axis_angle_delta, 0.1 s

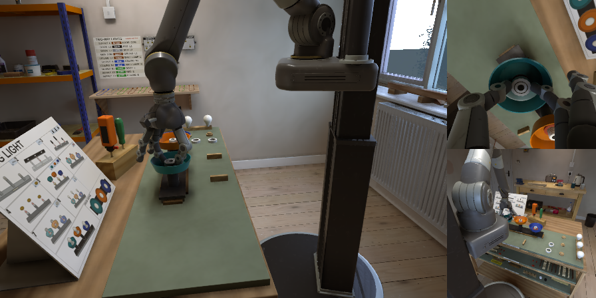R 469 309 132, 0 0 -100, 95 -30 0, 35, tips 0 -31 175, 30 98 175, 0 27 177, -30 107 171. Base. Camera 124 1091 476, 21 -91 -35, -98 -21 -3

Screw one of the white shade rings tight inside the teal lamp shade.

position: -0.1 -0.2 0.1; rotation: -0.04 0.04 -1.00 7.1; gripper: 2.0; thumb: 0.0 1.3 -0.4; index: 0.0 0.0 0.0; middle: 0.0 -1.9 -0.6; ring: 0.0 0.1 0.0
base: 0.0 0.0 0.0
